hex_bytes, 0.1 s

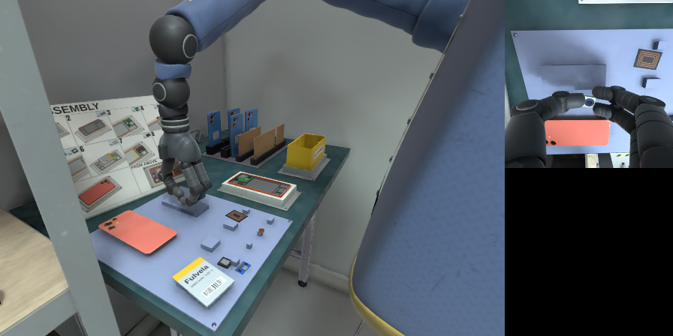R -169 320 547, 1 100 -1, 83 -1 -56, 10, tips 0 -17 158, 15 14 159, -15 18 160. Camera 366, 0 39 92, 100 -1 0

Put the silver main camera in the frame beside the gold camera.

9478248007EF80C794FFF800800800800800800800800800
